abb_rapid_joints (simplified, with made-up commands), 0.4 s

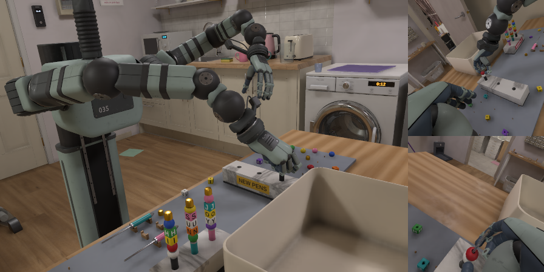R joints 102 -8 61 42 40 -14 -14, 664 96 85, -10 44 -89, 99 -1 -12, 16, tips 14 19 90, 14 59 92, 5 36 61, -8 34 54. L joints 148 67 50 105 54 -30 -58, 470 267 218, -15 -31 -94, -90 43 1, 81, tips 13 10 103, 18 -89 104, 3 -89 105, -11 -90 102. Torso joints 644. Base. Camera 1002 -510 410, -66 68 -32, 74 67 -8
T_ROB_R: MoveAbsJ [102.2,-8.1,61.1,42.1,39.6,-14.2,-13.6], v10, fine, tool0;
T_ROB_R: g_MoveTo 16.3;
T_ROB_R: Set_thumb [14.0,19.0,90.4];
T_ROB_R: Set_index [14.0,59.4,92.0];
T_ROB_R: Set_middle [5.3,36.3,61.0];
T_ROB_R: Set_ring [-8.3,34.0,54.3];
T_ROB_L: MoveAbsJ [147.6,66.7,50.4,105.4,54.4,-30.5,-57.9], v10, fine, tool0;
T_ROB_L: g_MoveTo 80.6;
T_ROB_L: Set_thumb [12.6,10.3,103.3];
T_ROB_L: Set_index [17.7,-89.0,104.3];
T_ROB_L: Set_middle [3.4,-89.5,105.3];
T_ROB_L: Set_ring [-10.5,-90.1,102.1];
Set_torso [643.6];
Set_base [0.0,0.0,0.0];

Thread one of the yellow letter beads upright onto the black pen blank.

T_ROB_R: g_MoveTo 16.0;
T_ROB_R: Set_thumb [14.2,19.4,90.1];
T_ROB_R: Set_index [14.0,59.5,92.0];
T_ROB_R: Set_middle [5.3,36.3,62.7];
T_ROB_R: Set_ring [-8.3,34.0,54.7];
T_ROB_L: g_MoveTo 72.5;
T_ROB_L: Set_index [14.7,-89.0,104.3];
T_ROB_L: Set_middle [3.4,-49.4,93.2];
T_ROB_L: Set_ring [-10.5,-58.1,99.1];
Set_base [0.0,0.1,0.0];
